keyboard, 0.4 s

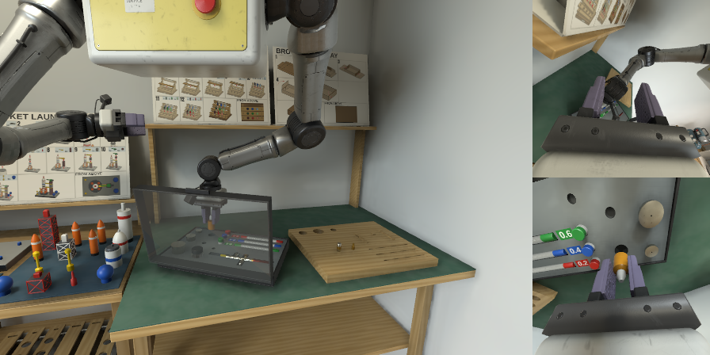R -177 334 848, 0 100 -1, -97 0 26, 21. L -387 32 848, 91 0 40, 35 -50 -79, 47. Base. Camera 422, 0 22 98, 100 -2 0

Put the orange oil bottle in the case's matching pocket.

R> a1 f4 x5
